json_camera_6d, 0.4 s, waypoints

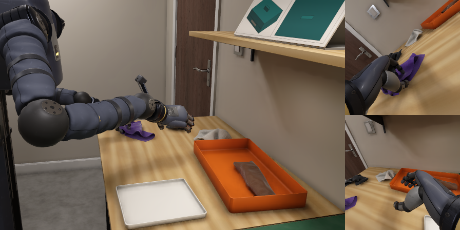R 2 30 1119, -6 46 88, 96 -21 17, 61, tips 15 9 124, 21 85 125, 4 84 125, -13 85 122, -27 86 109. L -213 61 1504, 39 85 34, -90 44 -6, 11, tips 15 -28 124, 16 -65 125, 6 -43 74, -10 -40 66, -22 -39 59. Base. Camera 520, 2 -96 -28
{"right": {"position": [0.002, 0.030, 1.119], "rotation": [-0.269, -0.860, 0.434, 0.962, -0.212, 0.174], "gripper": 0.061, "thumb": [0.015, 0.009, 0.124], "index": [0.021, 0.085, 0.125], "middle": [0.004, 0.084, 0.125], "ring": [-0.013, 0.085, 0.122], "little": [-0.027, 0.086, 0.109]}, "left": {"position": [-0.213, 0.061, 1.504], "rotation": [0.201, 0.284, -0.938, -0.897, 0.439, -0.059], "gripper": 0.011, "thumb": [0.015, -0.028, 0.124], "index": [0.016, -0.065, 0.125], "middle": [0.006, -0.043, 0.074], "ring": [-0.010, -0.040, 0.066], "little": [-0.022, -0.039, 0.059]}, "base": [0.000, 0.000, 0.000]}

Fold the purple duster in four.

{"right": {"position": [0.002, 0.030, 1.119], "rotation": [-0.269, -0.860, 0.434, 0.961, -0.212, 0.174], "gripper": 0.061, "thumb": [0.015, 0.009, 0.124], "index": [0.021, 0.085, 0.125], "middle": [0.004, 0.085, 0.126], "ring": [-0.013, 0.084, 0.122], "little": [-0.027, 0.087, 0.109]}, "left": {"position": [-0.213, 0.061, 1.504], "rotation": [0.201, 0.284, -0.938, -0.897, 0.438, -0.060], "gripper": 0.006, "thumb": [0.015, -0.032, 0.124], "index": [0.016, -0.062, 0.125], "middle": [0.006, -0.043, 0.074], "ring": [-0.010, -0.040, 0.065], "little": [-0.021, -0.040, 0.058]}, "base": [0.000, 0.000, 0.000]}
